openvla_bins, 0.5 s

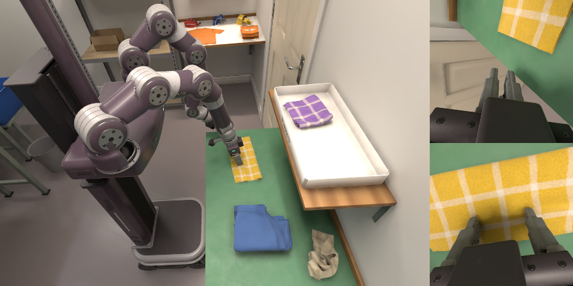R 111 65 1124, 33 61 72, 12 73 -68, 70. L 76 -91 1220, 82 31 49, -56 62 55, 13. Base. Camera 1653, -7 -68 -73

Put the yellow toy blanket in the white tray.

128 129 131 128 128 128 190 128 128 128 128 128 128 35 128 128 128
